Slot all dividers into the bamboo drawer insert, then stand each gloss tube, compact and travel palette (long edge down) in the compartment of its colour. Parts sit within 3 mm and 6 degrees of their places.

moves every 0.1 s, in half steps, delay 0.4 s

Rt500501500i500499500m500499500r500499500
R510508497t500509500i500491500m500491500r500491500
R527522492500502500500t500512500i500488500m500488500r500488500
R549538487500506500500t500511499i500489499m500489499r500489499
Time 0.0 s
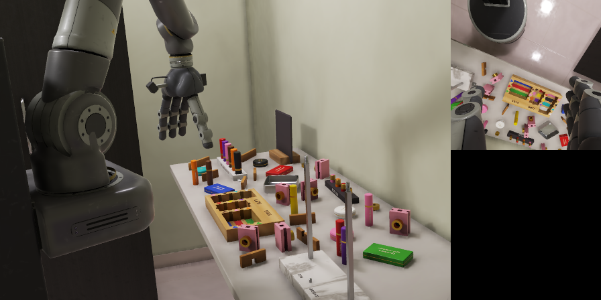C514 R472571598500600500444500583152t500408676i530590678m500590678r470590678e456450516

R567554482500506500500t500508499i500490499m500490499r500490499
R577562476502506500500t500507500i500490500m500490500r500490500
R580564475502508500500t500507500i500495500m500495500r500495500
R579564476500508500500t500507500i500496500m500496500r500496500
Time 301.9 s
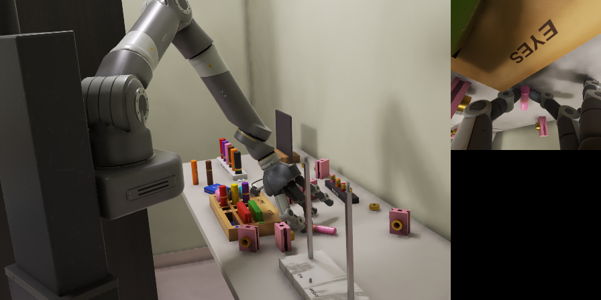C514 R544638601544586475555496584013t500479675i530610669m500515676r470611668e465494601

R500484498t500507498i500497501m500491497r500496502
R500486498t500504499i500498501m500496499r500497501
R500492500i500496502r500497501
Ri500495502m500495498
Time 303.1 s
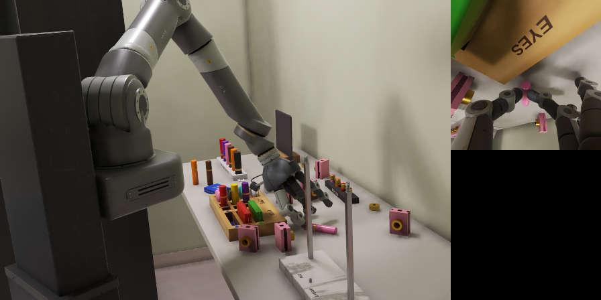C514 R544635601544587475555496583006t500482674i530598675m500511675r470595676e465491599

Rt500499501
hold
Rt500499501m500502501r500503497
R502502500502498504500r500503497
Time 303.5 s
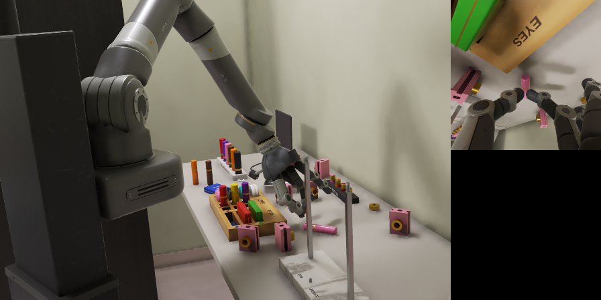C514 R543628602540589477557496582004t500484675i530615665m500511677r470616664e467484594

R502504498502496506500m500501500r500503497
R504506496502496508500
R504506496502498508500r500503497
R504506500504498508500r500503497
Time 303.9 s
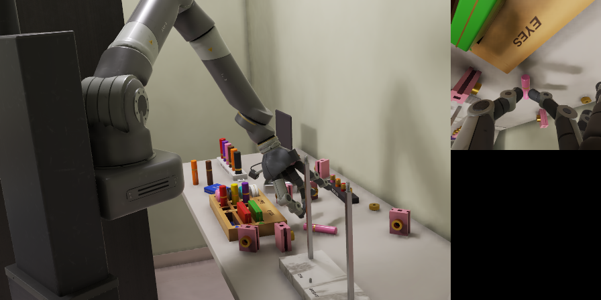C514 R543628602540589477557496582008t500483676i530624657m500514678r470620661e467484594

R504504500504496508500t500495500m500506500r500503497
R504504498502496508500t500490500m500511500
R502506498502496506500r500505496
R502506498502496506500
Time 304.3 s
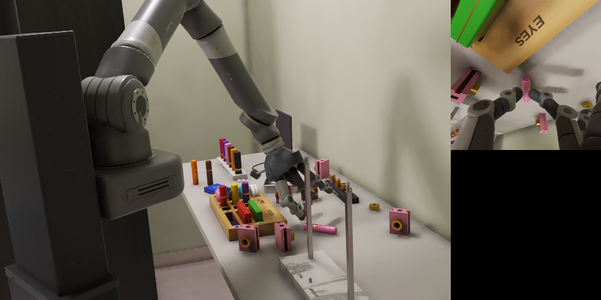C514 R543630601535591479556498583010t500482676i530624657m500515678r470618663e473483591

R502504498502498508500
R504504496502498506500r500505496
R502506496502496506500r500505496
R500506498502498506500
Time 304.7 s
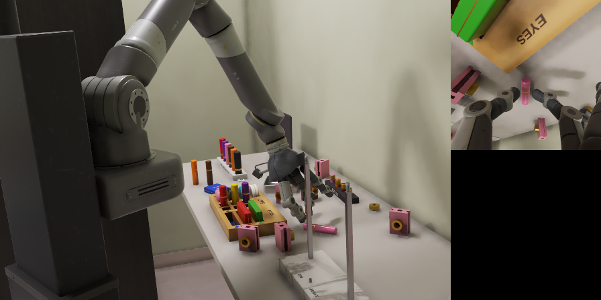C514 R544631601531593481553499585025t500475676i530624657m500524678r470616664e479482588

R502504498502498506500
Rr500502498
hold
hold
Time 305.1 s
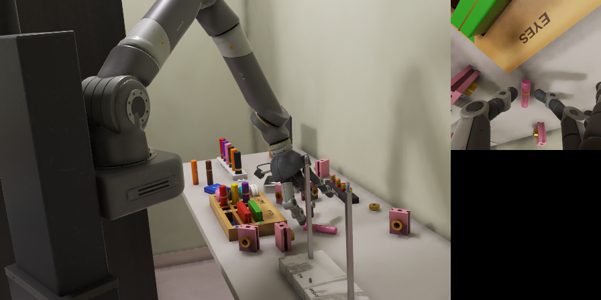C514 R544632601527595483551501586031t500472676i530624657m500526678r470622659e484481585

hold
R500510500
R500520500
R500524502
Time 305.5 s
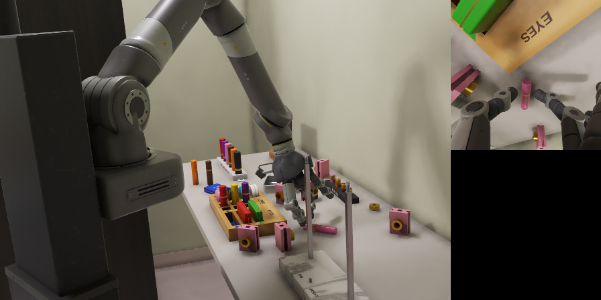C514 R545633601524596484550502587031t500472676i530624657m500526678r470623659e487481583

R502522502500502500500
R500516500
R500510500
hold
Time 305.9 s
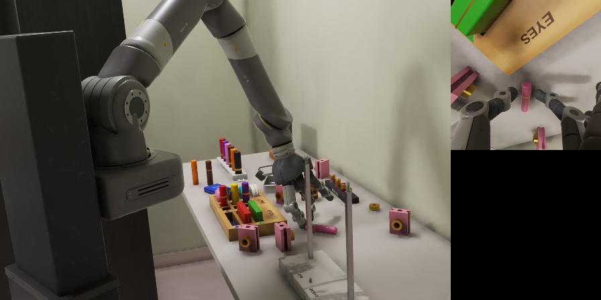C514 R544635601524596484550502587031t500472676i530624657m500526678r470623659e487483584

hold
hold
hold
Rt500506499m500492500r500502498
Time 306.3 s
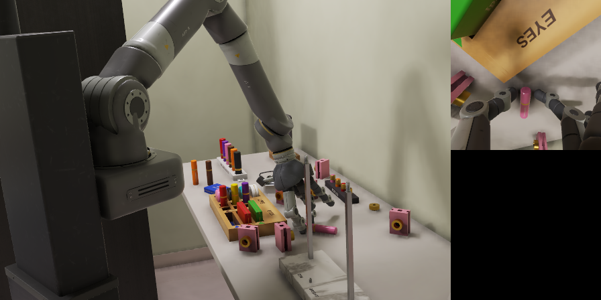C514 R545639601524596483551502586030t500472676i530624657m500526678r470623659e488486586

Rm500489500
R500502498t500506500
Rt500505500m500495500
Rt500499500m500499500
Rt500503499i500498502m500494498r500501499
Rt500507497i500494505m500488495r500498502
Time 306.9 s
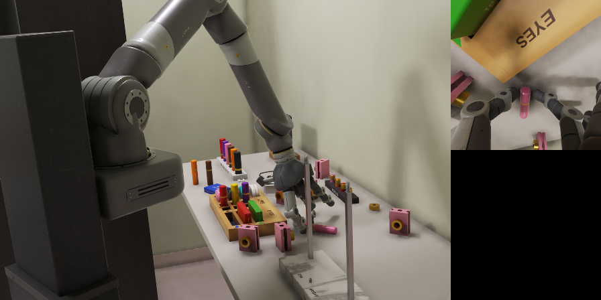C514 R545639601524596483551502586023t500475676i530624657m500521678r470622659e488486586

Rt500510496i500493506m500484493r500494505
Ri500492506m500486494r500491507
Rt500510497i500492506m500486495r500491507
Rt500507498i500492506m500491497r500493505
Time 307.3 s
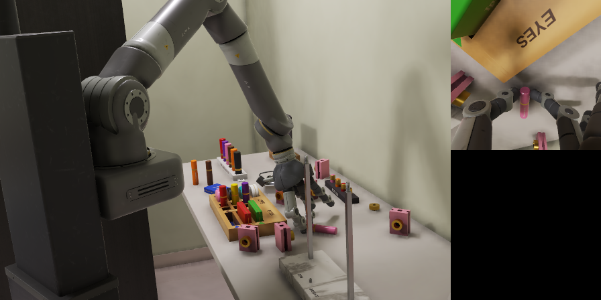C514 R545639601524596483551502586016t500477676i530624658m500517678r470622660e488486586

Rt500504499i500492505m500495499
Ri500492505r500499500
R500494500t500505499i500492505m500493498
R500484500t500506498i500492505m500492497r500498501
